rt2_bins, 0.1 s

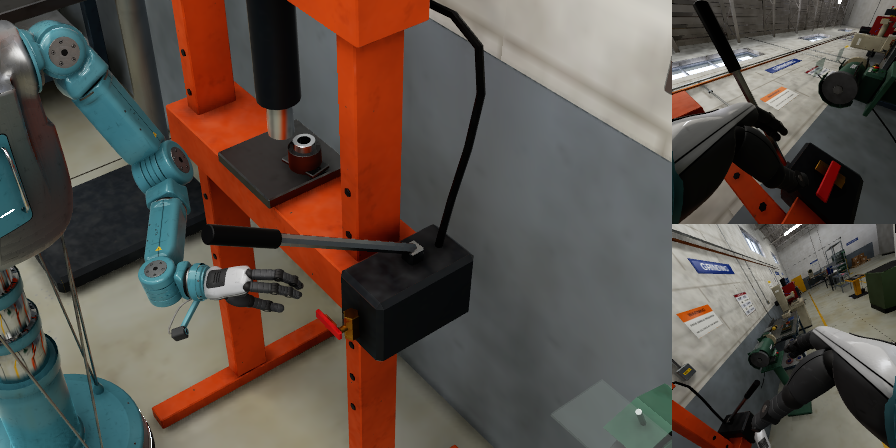R 409 -40 1463, 22 91 -36, 97 -24 1, 96, tips 15 -12 123, 21 106 124, 4 106 125. L 559 370 992, 50 75 -44, -53 -14 -84, 67, tips 15 -7 125, 21 -88 126, 4 -89 125. Camera 1538 -184 2135, -62 42 -66, 58 81 -3

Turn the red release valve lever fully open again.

0 128 128 128 128 128 128 0 128 128 128 128 128 128 128 128 128 130 133 116 135 128 124 72 128 131 128 128 127 128 128 127 128
